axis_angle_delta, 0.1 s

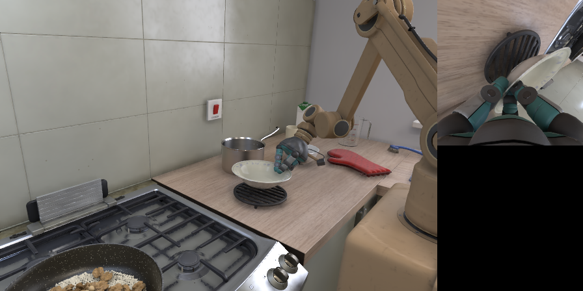R 507 -161 88, 22 61 -76, 25 72 65, 0, tips 0 -14 121, 8 4 119, -7 4 119. Camera 11 700 478, 64 -70 -30, -73 -68 2

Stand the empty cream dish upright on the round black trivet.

position: -0.2 0.1 -0.8; gripper: 2.0; thumb: 0.0 3.0 -2.5; index: -2.8 -1.6 -3.6; middle: 2.7 -1.6 -3.6
